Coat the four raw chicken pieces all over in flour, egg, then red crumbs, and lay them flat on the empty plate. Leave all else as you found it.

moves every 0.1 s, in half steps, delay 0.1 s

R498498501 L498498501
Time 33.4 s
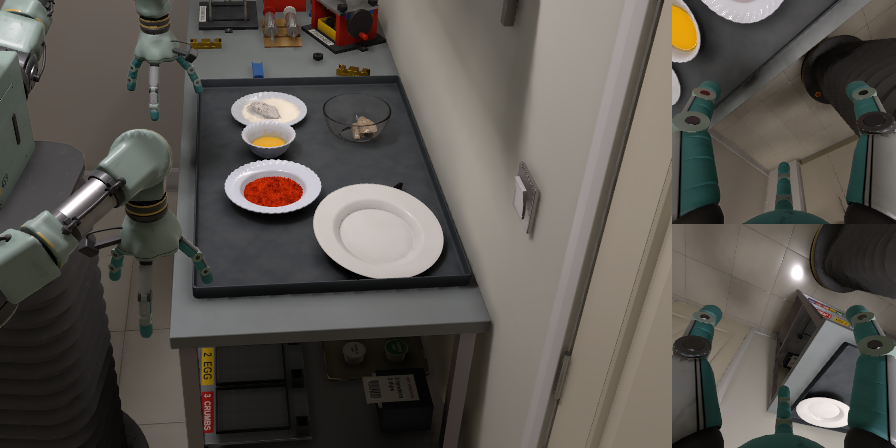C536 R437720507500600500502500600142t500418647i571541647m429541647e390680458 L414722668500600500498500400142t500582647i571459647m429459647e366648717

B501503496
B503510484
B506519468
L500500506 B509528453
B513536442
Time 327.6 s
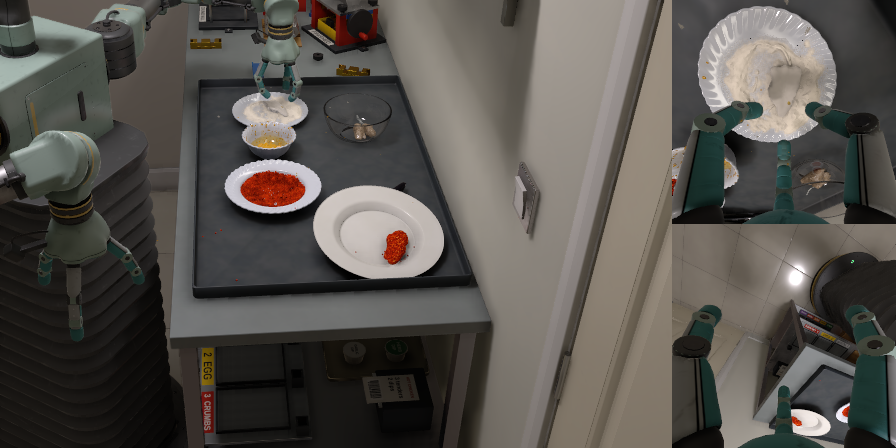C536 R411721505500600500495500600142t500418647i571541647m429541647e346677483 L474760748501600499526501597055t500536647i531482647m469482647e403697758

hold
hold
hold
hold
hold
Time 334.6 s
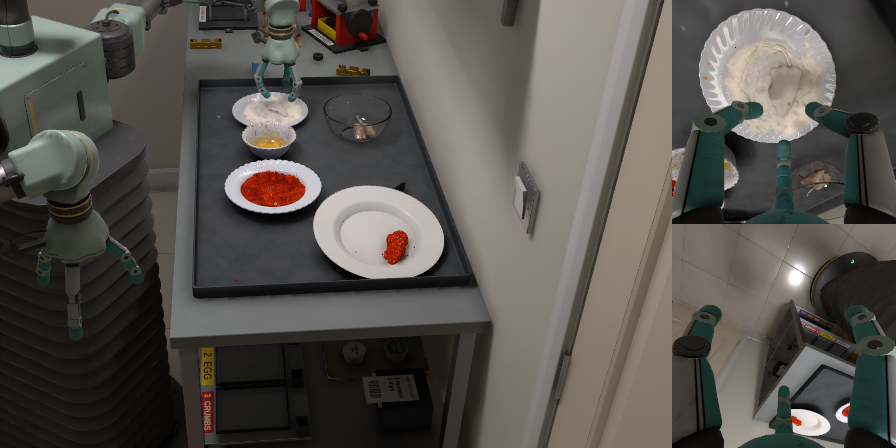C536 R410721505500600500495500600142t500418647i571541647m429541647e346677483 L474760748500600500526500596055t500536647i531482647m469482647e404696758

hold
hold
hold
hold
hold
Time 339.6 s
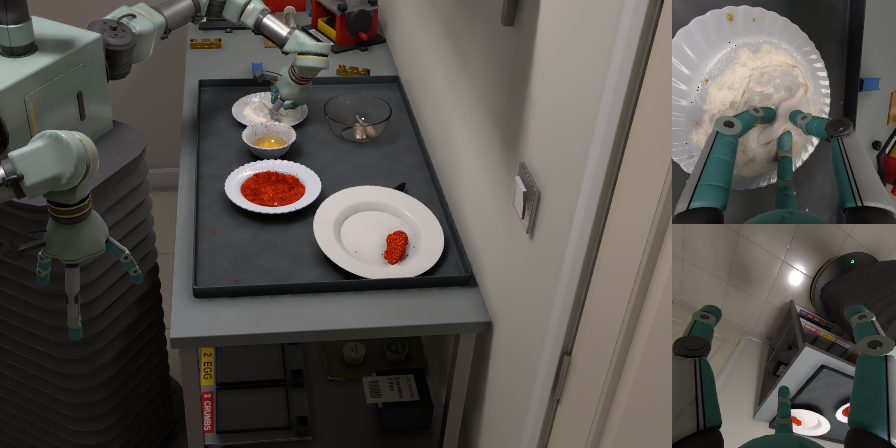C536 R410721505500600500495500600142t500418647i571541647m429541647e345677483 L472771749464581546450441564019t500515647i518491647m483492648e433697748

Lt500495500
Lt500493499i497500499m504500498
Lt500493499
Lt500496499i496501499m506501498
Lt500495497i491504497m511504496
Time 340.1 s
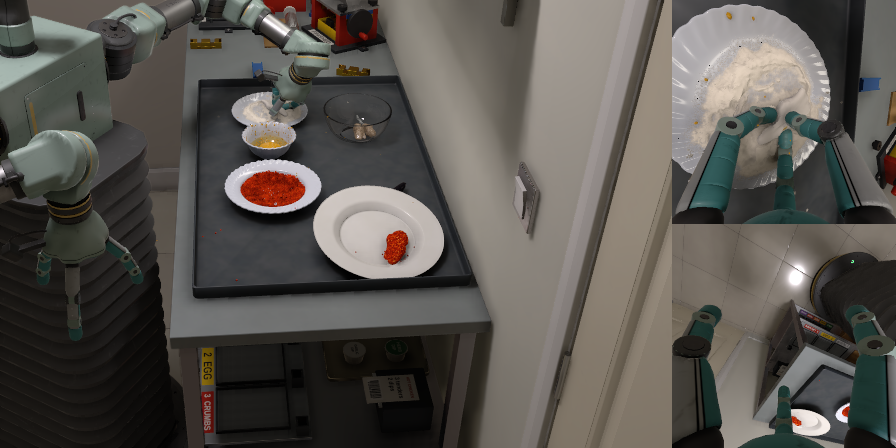C536 R410721505500600500495500600142t500418647i571541647m429541647e345677483 L472771749464581546450441564015t500510648i517492648m484493648e433697748

Li490504496m511505496
Lt500495497
hold
hold
hold
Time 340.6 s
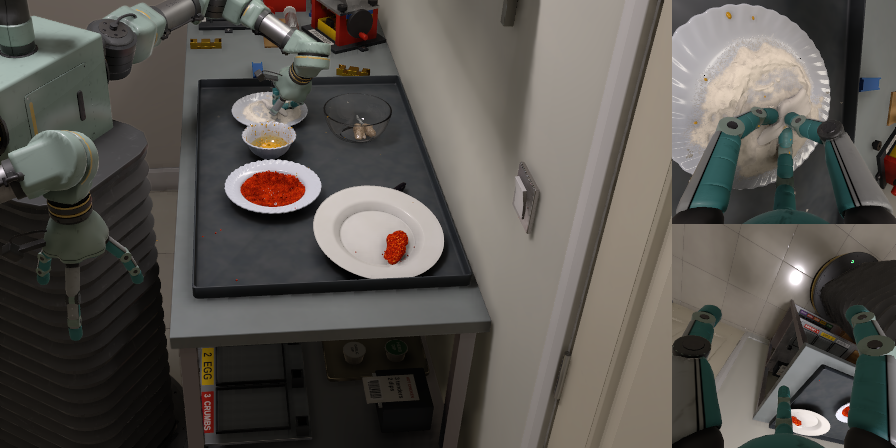C536 R410721505500600500495500600142t500418647i571541647m429541647e345677483 L472771749464581546450441564011t500509647i515493647m486494648e433697748

L496482499
L496462499
L496428501
L497400497
L496386480495504497500
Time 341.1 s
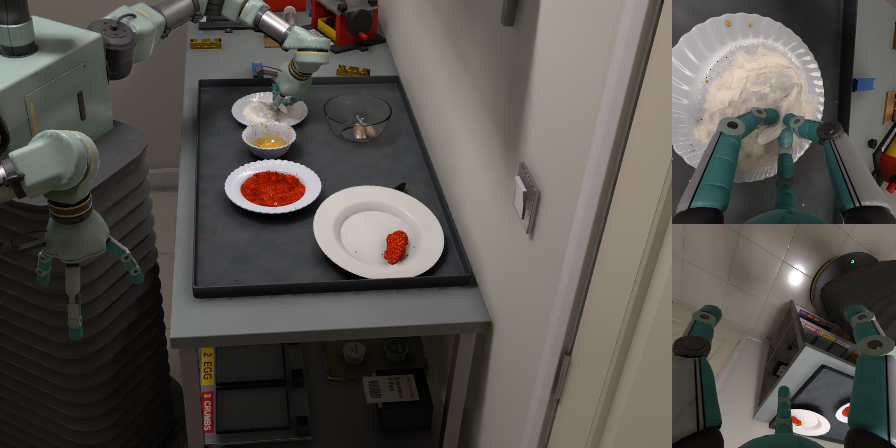C536 R411721505500600500495500600142t500418647i571541647m429541647e345677483 L472766750464581546450441564008t500507646i515493647m487495647e431697749

L494392458489510493500
Re504500501 L491418423480520490500e485466505
L489446392470528485500e487470504
L485472368463534483500e494478500
L484486358460536482500
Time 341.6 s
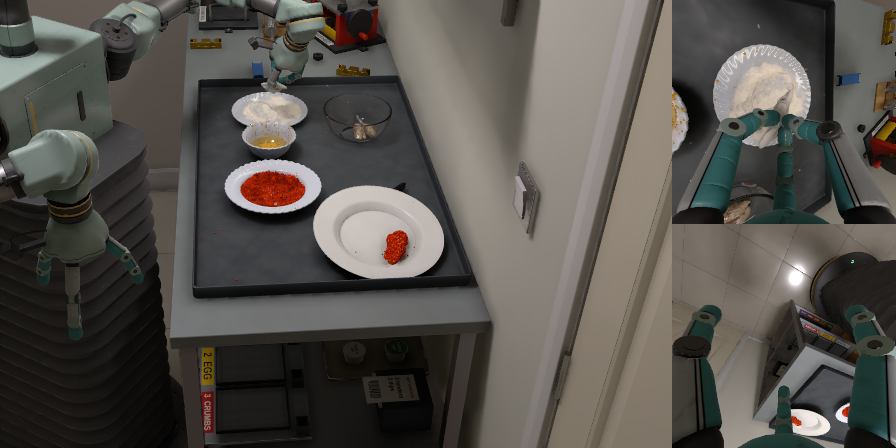C536 R410720505500600500495500600142t500418647i571541647m429541647e345677483 L472748740472587541454450573004t500506646i513494646m491496646e427691751

L483494354458536480500
L485496355458536480500
L487498367460532482500
L489502386466528486500
L491516423476518491500
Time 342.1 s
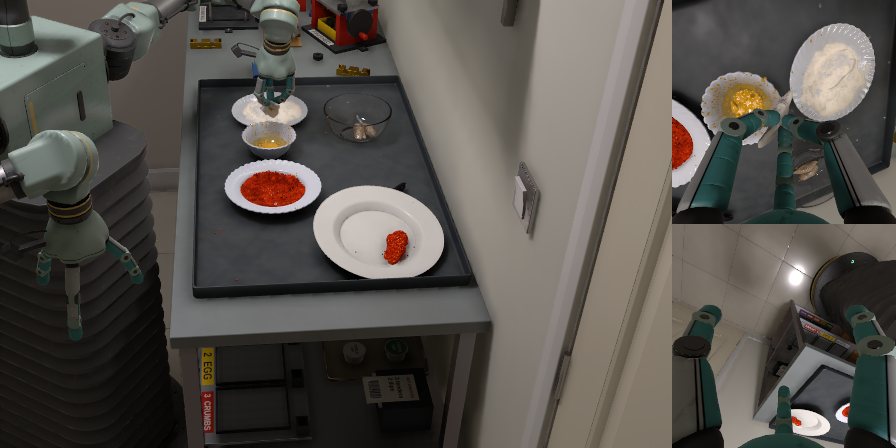C536 R410721505500600500495500600142t500418647i571541647m429541647e345677483 L470747711492598521470478593004t500506646i512494646m491496646e427691751

L494532456485512494500
L496546480
L497552491
L500550494
L500546494
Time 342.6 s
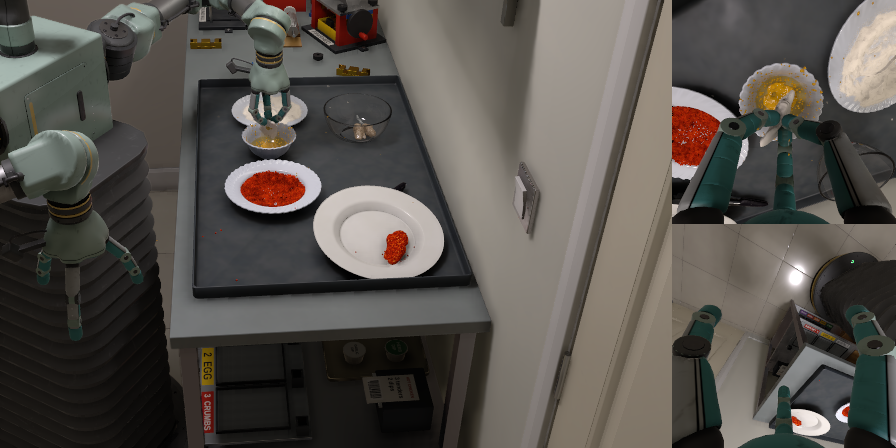C536 R410721505500600500495500600142t500418647i571541647m429541647e345677483 L469753700498599511478489597004t500506646i512494646m491496646e428692751

L501538491
L501532489502500499500
L500530487504500501500
L501528485
L501524485504500501500
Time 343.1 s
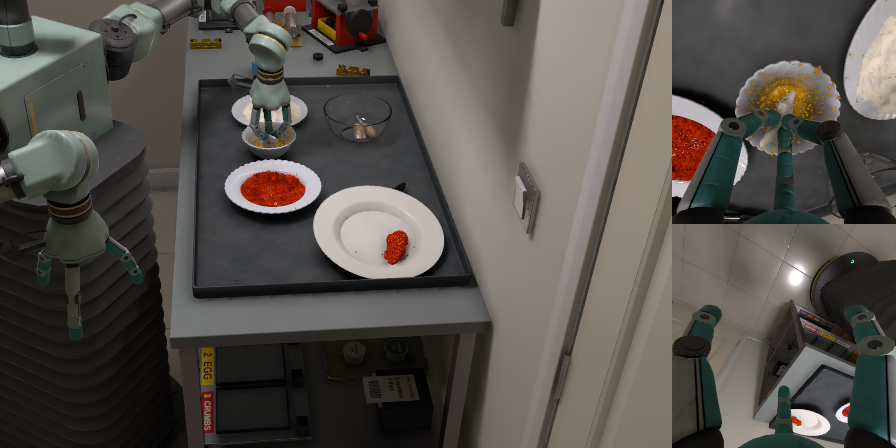C536 R410721505500600500495500600142t500418647i571541647m429541647e345677483 L469762699498599511478489597004t500506645i512494646m491496646e431694749

L502518487
L498514494
L496512501
L496512508
L496512512
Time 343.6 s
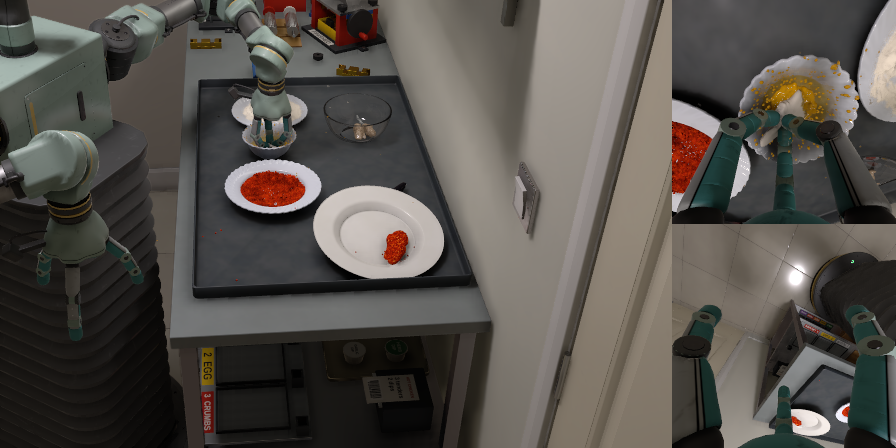C536 R410721505500600500495500600142t500418647i571541647m429541647e345677483 L470766696497599513478487597004t500506645i512493646m491496646e434696748

L497510511i496502498
L497508509
hold
hold
hold
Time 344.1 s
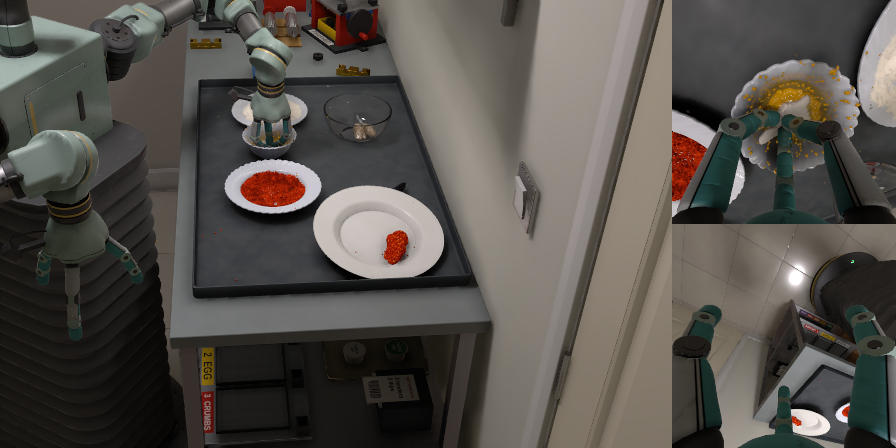C536 R410721505500600500495500600142t500418647i571541647m429541647e345677483 L469768698497599513478487597003t500506645i512493646m491496646e433695748

Lm503501499
hold
hold
L497492499
L499486496
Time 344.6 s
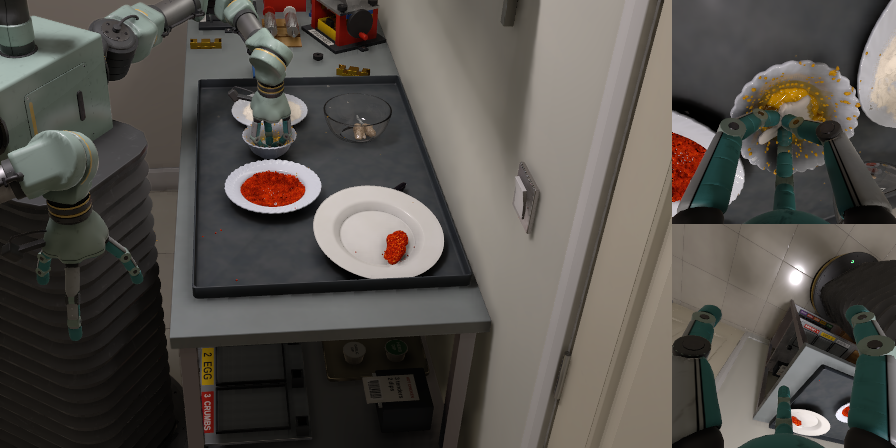C536 R410721505500600500495500600142t500418647i571541647m429541647e345677483 L469768698497599513478487597004t500506645i512493646m491496646e433695748

L498476494
L499466492
L499452492m504501498
L501440489
L501420489498508501500
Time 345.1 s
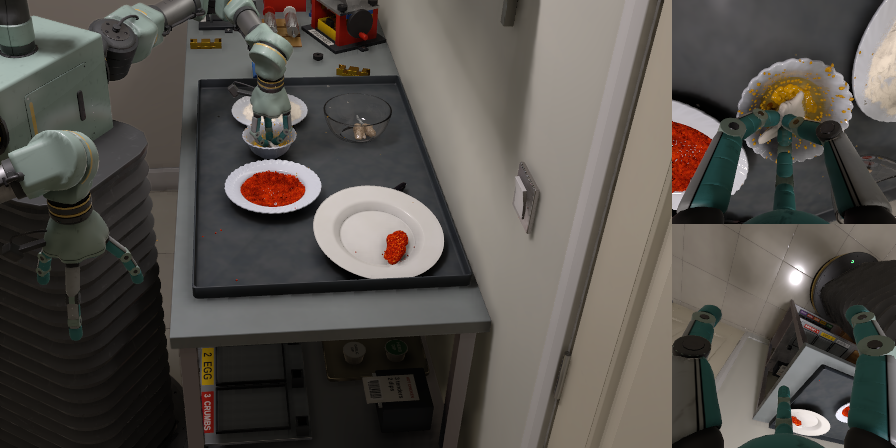C536 R410721505500600500495500600142t500418647i571541647m429541647e345677483 L470764697497599513478487597004t500506645i512493646m491496646e433695748

L500408487496522501500
L501418478491550499500
L502442468485576499500
L506468460480598498500i495502498
L506484456478610499500
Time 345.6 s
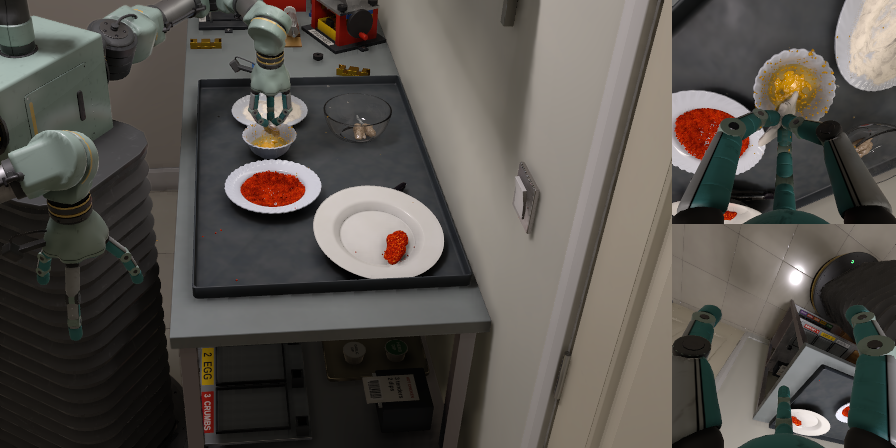C536 R410721505500600500495500600142t500418647i571541647m429541647e345677483 L470749694500600509499491600003t500506645i512494646m491496646e433694748

L508492455478616497500
L509496453476616498500
L509498453476616498500
L509498453476616498500
L509498453476618498500
